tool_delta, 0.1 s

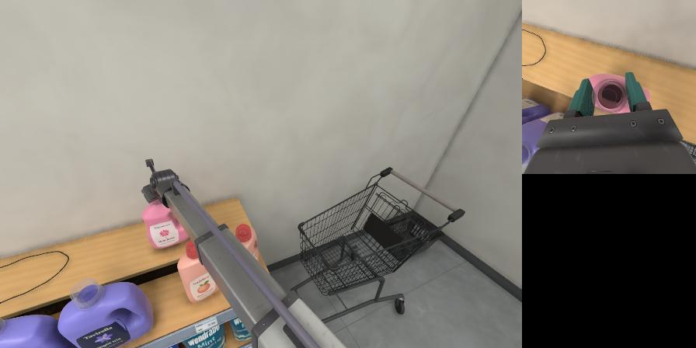R -412 560 660, -53 71 46, 66 1 75, 49. Base. Camera 1740, 0 57 82, 100 0 0

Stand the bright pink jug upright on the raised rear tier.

R509483508500500500490 B500500500
